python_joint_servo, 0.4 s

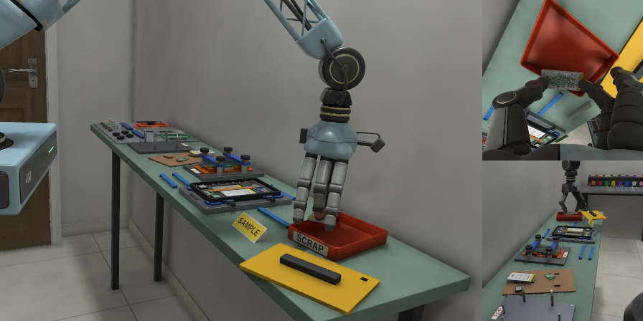R joints -20 39 -25 103 23 44 108, 726 10 73, 0 0 -100, -58 -82 0, 56, tips 0 -39 176, 30 95 176, 0 41 178, -30 94 177. Torso joints 469. Camera 334 -782 360, 25 94 -23, 97 -23 8
arm.servo_j([-0.345, 0.675, -0.442, 1.790, 0.396, 0.763, 1.881])
arm.gripper.move(0.056)
arm.move_thumb(0.000, -0.039, 0.176)
arm.move_index(0.030, 0.095, 0.176)
arm.move_middle(0.000, 0.041, 0.178)
arm.move_ring(-0.030, 0.094, 0.177)
torso.move(0.469)

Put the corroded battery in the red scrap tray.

arm.servo_j([-0.343, 0.718, -0.515, 1.744, 0.465, 0.797, 2.089])
arm.gripper.move(0.042)
arm.move_thumb(0.000, -0.009, 0.166)
arm.move_middle(0.000, -0.005, 0.160)
